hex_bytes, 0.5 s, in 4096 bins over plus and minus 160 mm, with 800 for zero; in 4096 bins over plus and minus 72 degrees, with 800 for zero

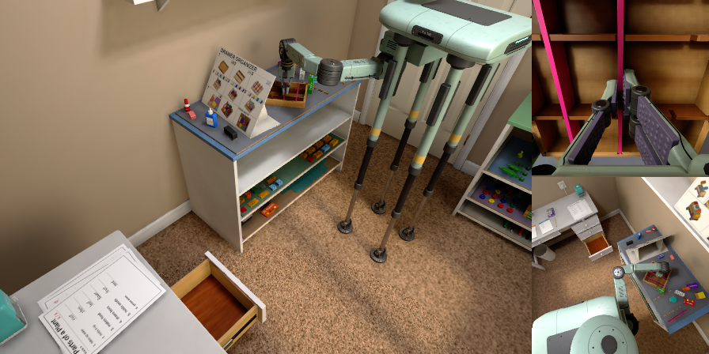R 113 903 1626, 0 100 0, -99 0 16, 4. Base. Camera 1695, 0 69 72, 100 -1 0

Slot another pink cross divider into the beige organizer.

800800800800800800DDA800800800
